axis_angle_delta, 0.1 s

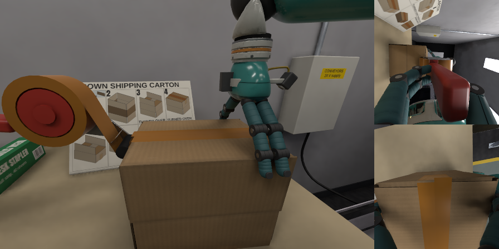R 459 -104 168, 0 -2 -100, -99 -12 0, 126, tips 0 -101 127, 12 100 130, -12 98 131. L 414 325 225, 34 -94 9, -2 9 100, 16, tips 0 17 145, 12 -16 146, -12 -17 146. Base. Head 0 20. Camera 201 0 301, 94 0 -34, 0 -100 0

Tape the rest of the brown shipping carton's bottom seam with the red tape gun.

right position: -0.1 0.2 -0.1; rotation: -0.06 -0.55 0.83 0.3; thumb: 0.0 0.3 0.2; index: 0.0 -0.3 0.2; middle: 0.0 -0.5 0.4
left position: 0.0 -0.4 -1.2; rotation: -0.96 -0.08 -0.26 1.3; gripper: 0.1; thumb: 0.0 -2.5 -1.3; index: 0.0 1.7 -0.6; middle: 0.0 1.9 -0.7
base: 0.0 0.0 0.0
